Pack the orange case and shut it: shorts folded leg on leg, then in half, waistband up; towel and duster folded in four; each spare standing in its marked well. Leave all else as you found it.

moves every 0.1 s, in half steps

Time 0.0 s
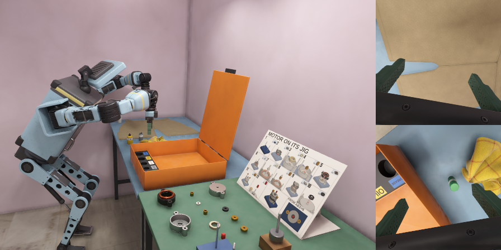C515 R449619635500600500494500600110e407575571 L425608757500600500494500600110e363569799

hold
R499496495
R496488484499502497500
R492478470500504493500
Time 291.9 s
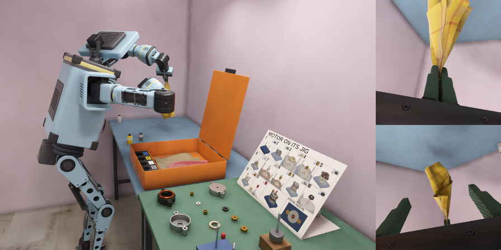C515 R452577666513553584401500515100e476555550 L467555733508570571401497514003e391502720

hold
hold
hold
R500500507503504499500
R500500516505506499494
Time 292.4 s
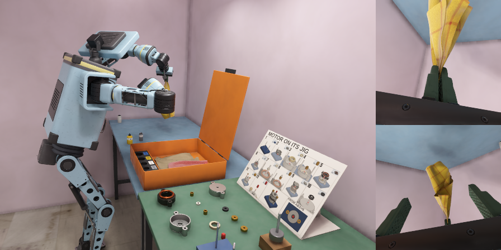C515 R452577667515552584401501517100e476555551 L467554733508570571401497514003e391502720

R499500527509508496500
R498500536513512494489
R497502542516516493500
R497500546517518494494
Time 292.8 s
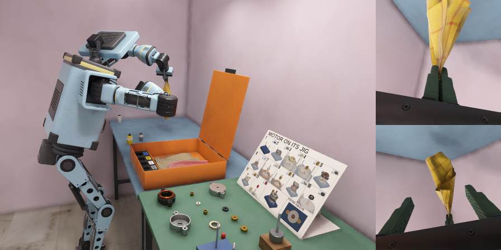C515 R452578675525543587404502527083e479562560 L467555733508570571401497514003e391502720

R497500549518518492500
R497500549518518492495e500542576
R496500548518518492500e494540575
R496500548518518492494e490542575
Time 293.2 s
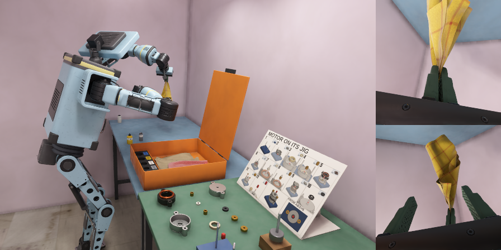C515 R451577686539529587408503540072e479571576 L467554733508570571401497514003e391502720

R496500548518518492500
R497502546518518492494
R498498547519518490500
R497500546518518492496
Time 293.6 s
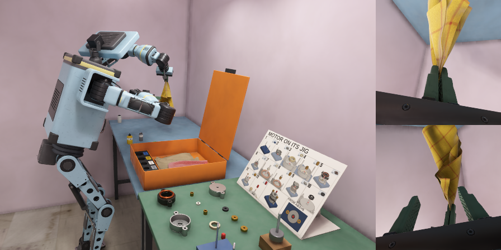C515 R451578696552514584415502552062e474580592 L467554733508570571401497514003e391502720

R495500541516516493500e476524558
R496498535513512494500
R499500527510510494500
R499502518508508498500
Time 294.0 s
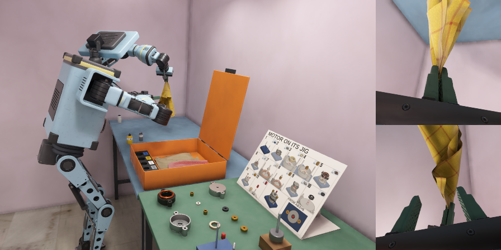C515 R450577703560505580420500560062e470585602 L467555733508570571401497514003e391502720

R497500510
hold
R500500500
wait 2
L500500500503500499500
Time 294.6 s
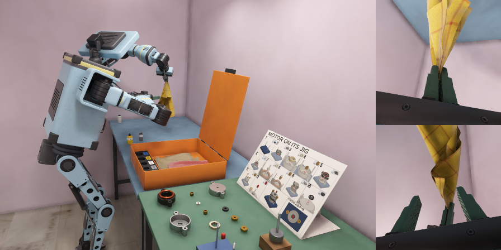C515 R450577704560504580420499561062e468586604 L467555733508570571401497514003e391502720

R500500500501500498500 L499500502505500499500
L501498503511502497500
L502498504514504496500
L503498502516504496500e504502498
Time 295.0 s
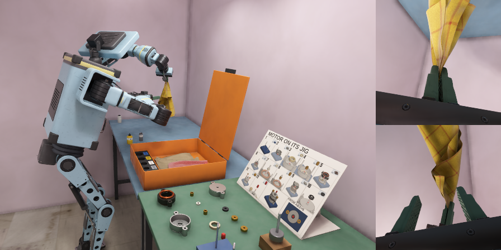C515 R450577704561503580420500561062e468586604 L467554734510565575401498515003e391502719

L502498504519504495500e505508503
L502498504521504496500
L504498505521504496500
L503496502519506495500
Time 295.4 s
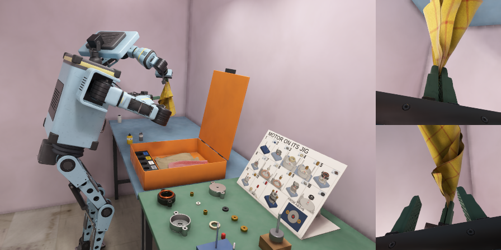C515 R450577704561503580420500561062e468586604 L468554735515553583402499518003e392502718

L502496504519506495500
L502496504519504495500
R500500500 L502496504519504495500
L503496502518504497500
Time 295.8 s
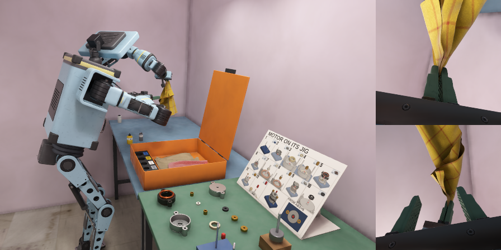C515 R450577704561503580420500561062e468586604 L468553735520540589402500522003e393502716

L503498502515504497500
L502498501511504497500
L499498502508502498500e501506505
hold
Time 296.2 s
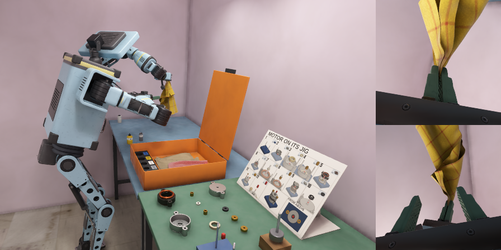C515 R450577704561503580420500561062e469586604 L468553736523531592403500524003e393502715

L500502500
hold
hold
R500500500
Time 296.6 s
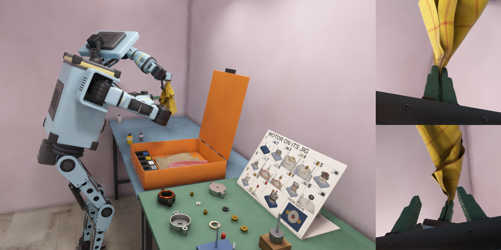C515 R450577704561503580420500561062e469586604 L468553736523531592403500524003e394503716

hold
hold
hold
hold
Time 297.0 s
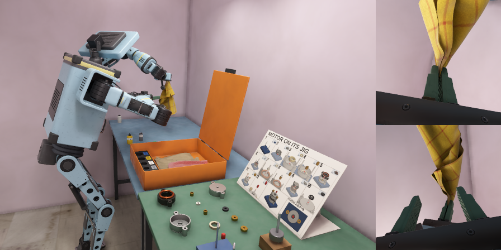C515 R450577704561503580420500561062e469586604 L468553736523531592403500524003e394503716

hold
hold
hold
hold
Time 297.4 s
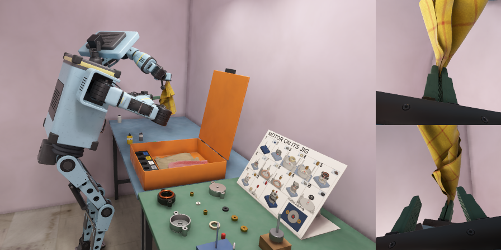C515 R450577704561503580420500561062e469586604 L468553736523531592403500524003e394503716

hold
hold
R503506495499498502500 L500498500500504500500
R507512488496494502500 L500498500500508500500
R511518481495490501500 L501496498497512501500
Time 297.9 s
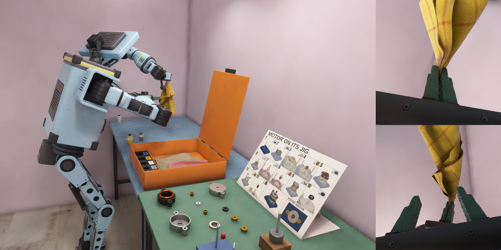C515 R451579703559505581419500559062e469586601 L468553736525531592404500527003e393502717

R514524476495486501500e520490445 L499496497497514501500e483498530
R519530471494484503500e521486431 L499494497497518501500e479504541
R521532468493482505500e520484424 L499496497496520502500
R522532469493480505500 L500494496496522502500e473500540
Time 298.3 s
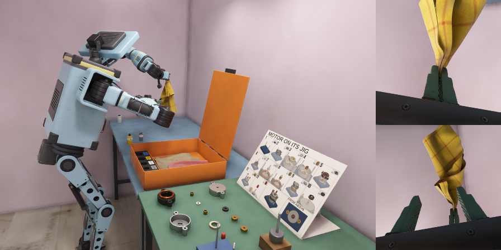C515 R454584697549510586413500549062e474583588 L468552735536534587408500539003e388502723

R520530470493480505500 L500496496496522502500e474510545
R519526474491480504500 L499494497497522501500
R516524479491480504500 L499498497497522501500
R516516484494482503500 L500492496496522502500
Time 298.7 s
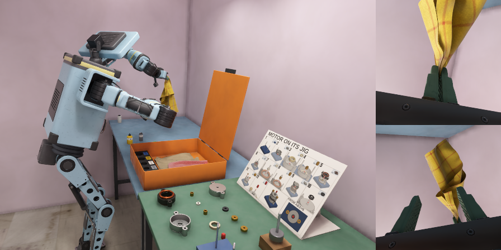C515 R458590692537516591407500538062e476579573 L468551734548536580414500552003e382502731

R517518487495482501500 L499496497495522504500
R518514489493482500500 L499496497495522504500e471508534
R518512489493482500500 L499498497497522505500e474520541
R518514489494482499500 L499498497497522505500
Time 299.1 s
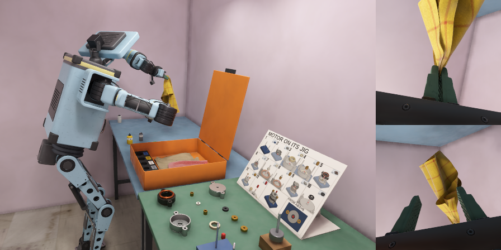C515 R461593689524521595403501525062e477574565 L468550733559540570424499565003e376504739

R518514489494482499500 L499496497497520505500
R517512491493482500500 L500496496497520505500
R517512491493482500500 L499496495497522505500
R518512492494482499500 L499496497497522505500
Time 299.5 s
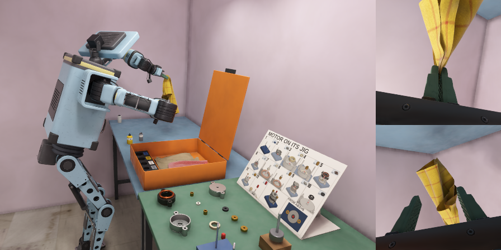C515 R466596687510526596401502510062e477568560 L468549732569544558437498577003e370505744

R517510494494482499500 L499496497497522505500
R517510494493482500500 L498498496497522505500
R517510494493482500500 L498498496497522505500
R519510495493482500500 L498496496495522504500e470502515
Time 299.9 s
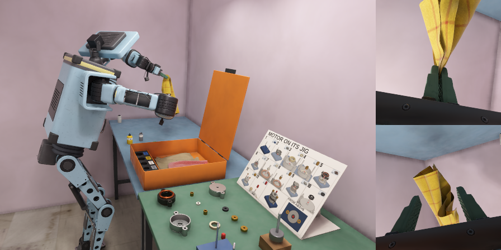C515 R469598685497530595400503496062e478561559 L468548731575548545450498587003e364507749

R518508497493482500500 L498496496495522504500
R518506497496482500500 L498498496497520505500
R520508498494482499500 L498500496497522505500
R520508498493482500500 L499498497497522505500
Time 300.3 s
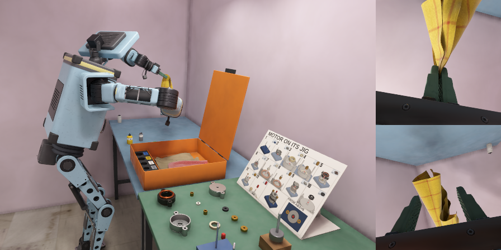C515 R473600684484534593402502483062e479553562 L467548730580552531465498594003e358508752

R521504500493482500500 L498496496497522505500
R520506502493482500500 L498498496497520505500
R519504504494482499500 L498498496498520503500
R517504503494484499500 L497500498498520503500
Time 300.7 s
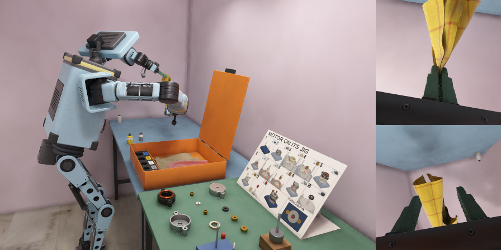C515 R478601685472538588405501469062e480547568 L467547730582555518479499598003e354510755

R514502503496486500500 L497500498497518505500e485502505
R510502503497490501500e502500517 L499498497498512503500
R508500502497494501500e501502510 L499498497499508502500
hold
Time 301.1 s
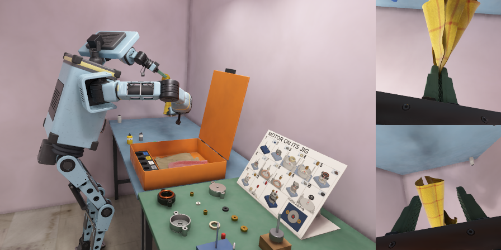C515 R480602685465541584408500462062e481546572 L466547729582557509489500599003e352511756

R502498501
hold
hold
hold
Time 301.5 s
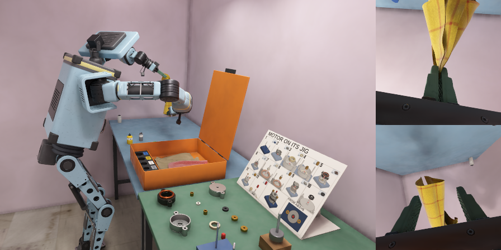C515 R480601685465541584408500462062e481546572 L466547729582557508490500599003e351511756

hold
hold
hold
hold
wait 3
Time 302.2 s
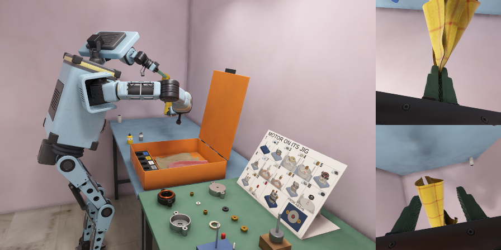C515 R480601685465541584408500462062e481546572 L466547729582557508490500599003e351511756

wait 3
R501498498502500501500 L500492500
R501496498506500501497 L500482500
R501494498511500504500 L500472500
R502490497515502506500 L500464500
